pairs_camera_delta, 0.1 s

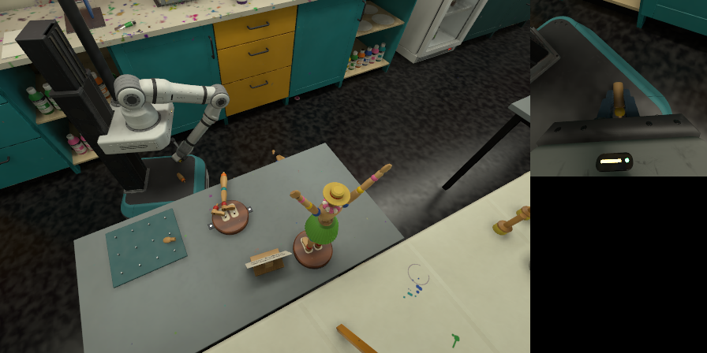R -568 -119 1726, -51 20 84, 55 -68 49, 17. Base. Camera 1662, 1 -57 -82

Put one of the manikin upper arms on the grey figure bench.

position x=+1 y=-3 z=-3 rotation rx=+0.6 ry=-0.2 rz=-0.5 grip=-17 | base forward=+0 left=+0 turn_left=+0.0
